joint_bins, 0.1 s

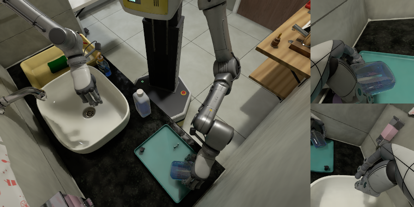R joints 99 51 -106 117 -144 36 -88, 565 -30 247, 9 18 -98, 83 53 18, 3, tips 17 41 134, 26 60 135, 7 60 135, -11 44 72. L joints 14 30 -5 91 36 -61 25, 659 381 52, 6 -35 -94, -99 -17 0, 71, tips 11 -7 134, 25 -94 135, 7 -94 135, -12 -90 131. Torso joints 770. Base. Camera 844 350 856, -47 -22 -85, -36 93 -4

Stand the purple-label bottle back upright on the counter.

128 128 128 128 128 128 128 8 128 128 128 128 128 128 128 128 128 128 128 128 130 128 124 131 116 121 133 138 128 128 128 128 128 128 128 128 128 128 128 128 128 128 128 128
